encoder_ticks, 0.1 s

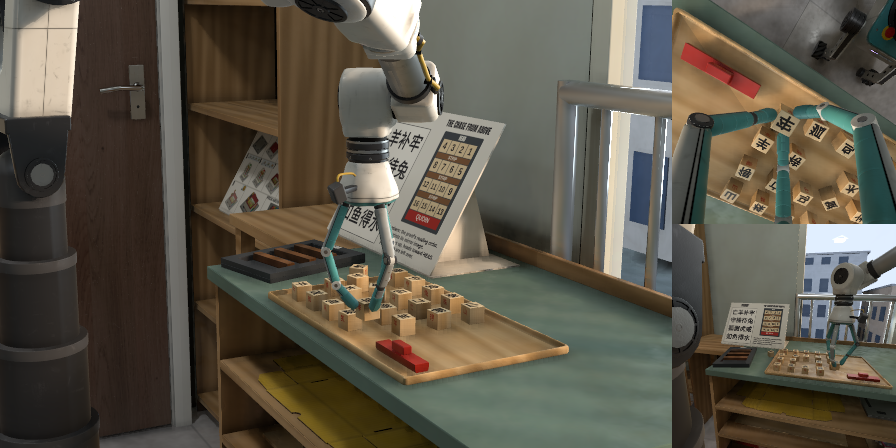R joints 87 70 -116 111 -103 63 138, 385 -319 841, 0 -1 -100, 7 100 -1, 24, tips 0 -16 199, 17 9 200, -18 9 199. Torso joints 435. Base. Camera -399 -1488 1267, 52 83 -22, 85 -53 0
3042,2846,724,3308,875,2770,3619,24,0,-16,199,17,9,200,-18,9,199,435,0,0,2048

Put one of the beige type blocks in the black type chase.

3056,2782,733,3304,895,2791,3661,10,0,-14,198,12,6,198,-13,7,198,434,0,0,2048
